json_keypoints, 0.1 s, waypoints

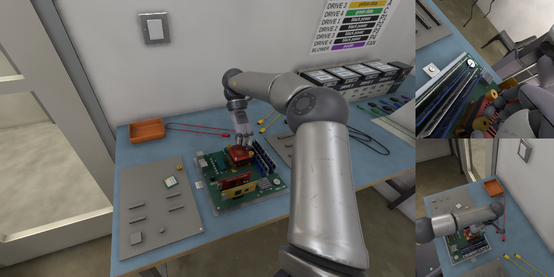R 442 -359 59, 0 -1 -100, -96 29 0, 11, tips 14 23 90, 14 56 92, 6 37 62, -8 34 55. Base. Head -30 42. Camera 124 -44 477, 64 -37 -67, -50 -87 0
{"arm": {"points": [442.5, -358.0, 178.6, 457.1, -363.1, 58.6, 427.8, -354.1, 58.6], "thumb": [14.4, 23.1, 90.1], "index": [14.4, 55.8, 91.7], "middle": [5.5, 36.8, 61.9], "ring": [-8.5, 34.2, 55.2]}, "base": [0.0, 0.0, 0.000], "head": [-0.525, 0.732]}

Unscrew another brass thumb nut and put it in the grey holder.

{"arm": {"points": [443.4, -358.4, 178.5, 450.2, -372.5, 58.5, 436.0, -344.6, 58.5], "thumb": [14.5, 22.5, 90.1], "index": [14.3, 55.4, 90.9], "middle": [5.5, 36.4, 61.4], "ring": [-8.4, 34.2, 55.3]}, "base": [0.6, 0.5, -0.001], "head": [-0.527, 0.732]}
